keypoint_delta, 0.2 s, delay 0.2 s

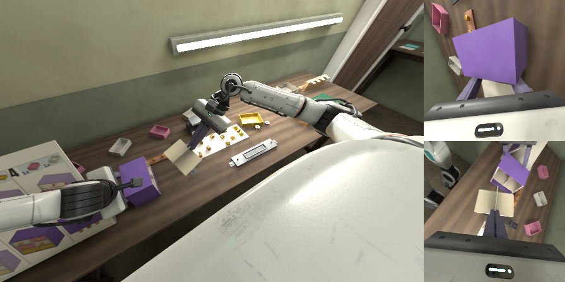R -75 423 334, -52 82 -25, -73 -27 63, 1. L -320 504 209, -27 85 45, 43 52 -74, 70. Base. Camera 552, 0 76 65, 100 0 0

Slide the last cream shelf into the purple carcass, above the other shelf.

R457541484480479480494490483 L500500500498498503502503497
